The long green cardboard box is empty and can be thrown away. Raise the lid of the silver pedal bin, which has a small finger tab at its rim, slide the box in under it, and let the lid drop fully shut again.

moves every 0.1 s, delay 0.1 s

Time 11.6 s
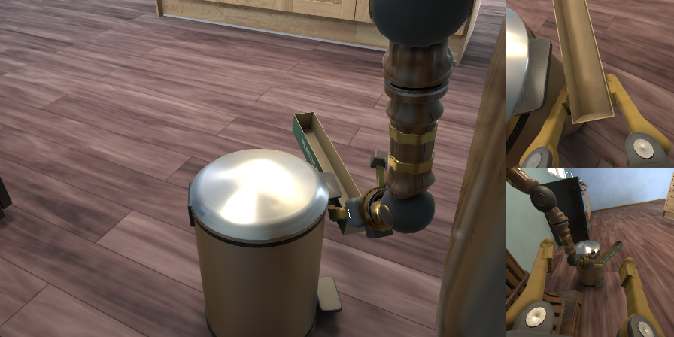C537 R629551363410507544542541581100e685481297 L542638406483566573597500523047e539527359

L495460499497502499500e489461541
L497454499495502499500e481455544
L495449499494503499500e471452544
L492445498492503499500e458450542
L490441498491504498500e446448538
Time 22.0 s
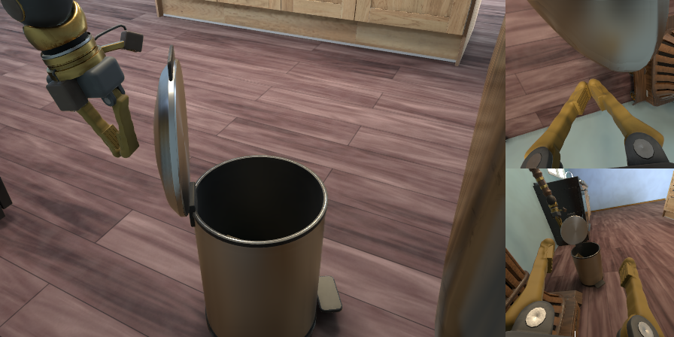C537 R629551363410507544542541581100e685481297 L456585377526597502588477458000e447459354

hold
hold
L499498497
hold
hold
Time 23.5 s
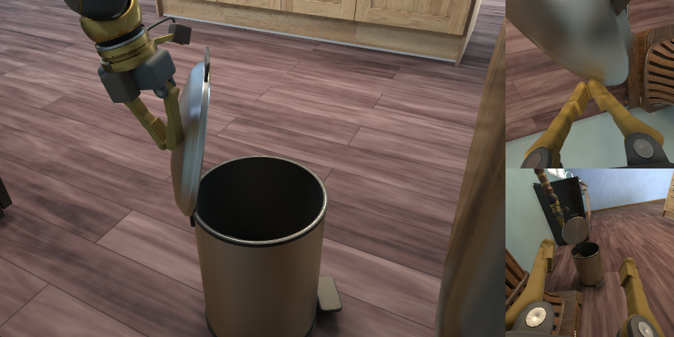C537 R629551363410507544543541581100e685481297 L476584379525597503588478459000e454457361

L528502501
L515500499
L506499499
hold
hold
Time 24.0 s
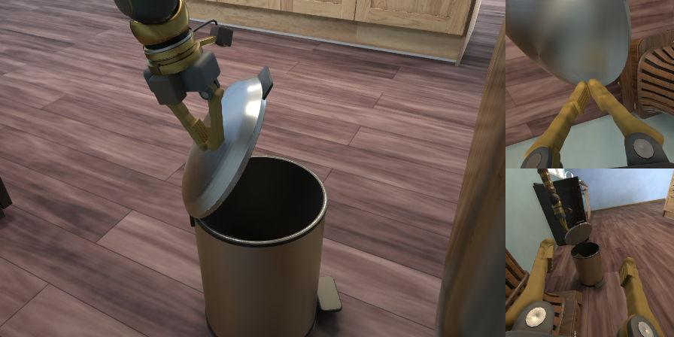C537 R629551363410507544543541581100e685481297 L486585380526597502588477458000e457458365

hold
hold
hold
L497497499
L496496499
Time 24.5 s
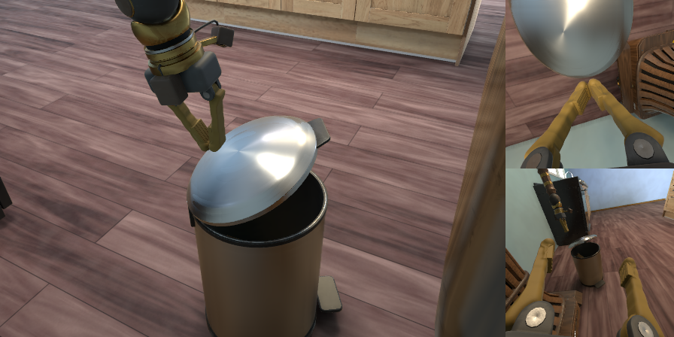C537 R629551363410507544542541581100e685481297 L486585380526596502588477458000e457458365

hold
L497497499
hold
hold
L497494499500500500540
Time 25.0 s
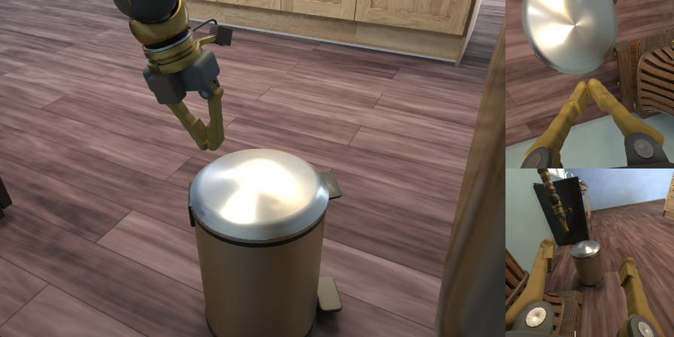C537 R629551363410507544542541581100e685481297 L485585380526596502588477458000e457458365

L496488499500500500540
L493478498500500500540
L491469498501500500540
L489462498501500500540
L489461498500500500540
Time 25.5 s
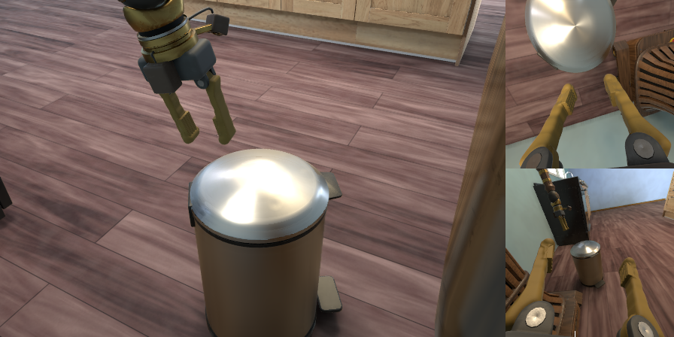C537 R629551363410507544542541581100e685481297 L484578380526596503588477458061e457450362

L491467498500500501530
L493476498
L495486498
hold
hold
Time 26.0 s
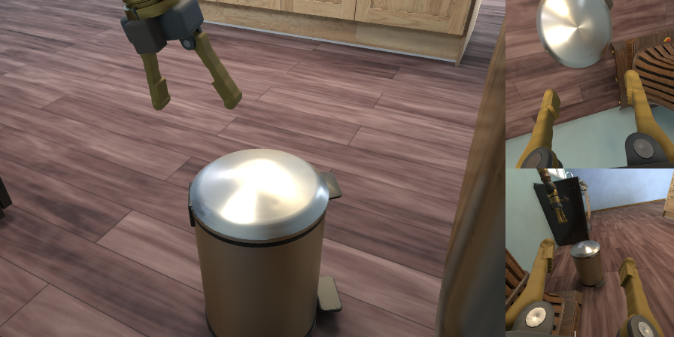C537 R629551363410507544542541581100e685481297 L481568380526597503588478458100e458441360

hold
hold
hold
hold
hold
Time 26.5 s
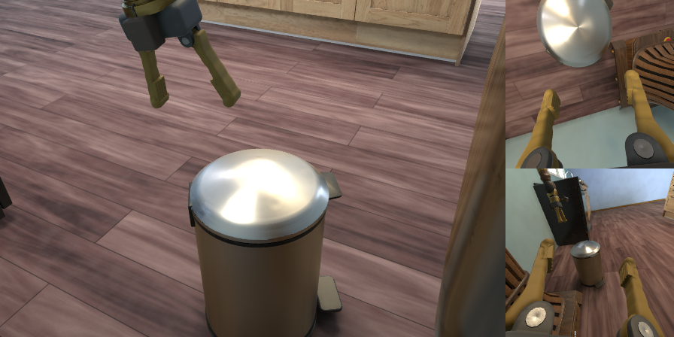C537 R629551363410507544542541581100e685481297 L481568379526597503588478458100e458441360

hold
hold
hold
hold
hold
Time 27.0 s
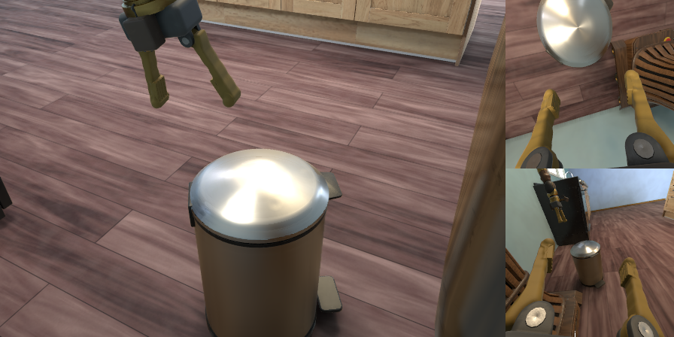C537 R629551363410507544542541581100e685481297 L481568380526597503588478458100e458441360

hold
hold
hold
hold
hold
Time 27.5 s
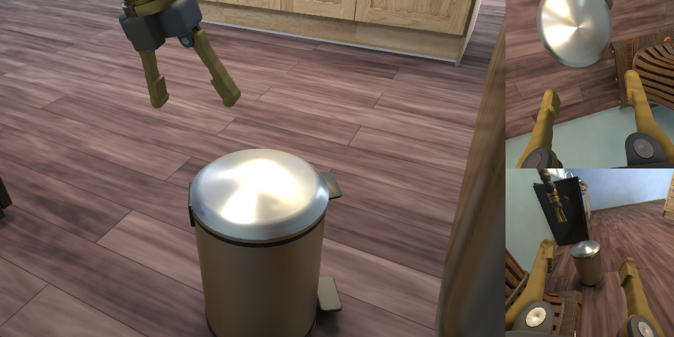C537 R629551363410507544542541581100e685481297 L481568379526597503588478458100e458441360

done
